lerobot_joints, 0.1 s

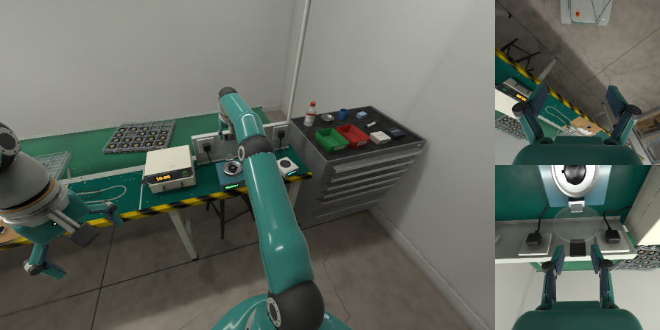R joints 39 46 32 -17 67 5, 538 -681 212, 26 -26 -93, 71 71 0, 46. L joints -45 39 61 -14 94 45, 433 -72 368, 0 0 -100, 0 100 0, 96. Torso joints 494. Camera 100 -72 725, 35 -64 -69, -88 -48 0
{"right_j1.pos": 39.2, "right_j2.pos": 46.2, "right_j3.pos": 31.6, "right_j4.pos": -17.0, "right_j5.pos": 67.5, "right_j6.pos": 4.6, "right_grip.pos": 48, "left_j1.pos": -44.7, "left_j2.pos": 38.7, "left_j3.pos": 61.1, "left_j4.pos": -14.1, "left_j5.pos": 94.5, "left_j6.pos": 45.5, "left_grip.pos": 100, "t1.pos": 493.8}

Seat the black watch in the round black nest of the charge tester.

{"right_j1.pos": 39.0, "right_j2.pos": 42.6, "right_j3.pos": 39.0, "right_j4.pos": -18.3, "right_j5.pos": 64.5, "right_j6.pos": 8.3, "right_grip.pos": 48, "left_j1.pos": -44.7, "left_j2.pos": 38.5, "left_j3.pos": 61.4, "left_j4.pos": -14.1, "left_j5.pos": 94.3, "left_j6.pos": 45.5, "left_grip.pos": 100, "t1.pos": 493.9}
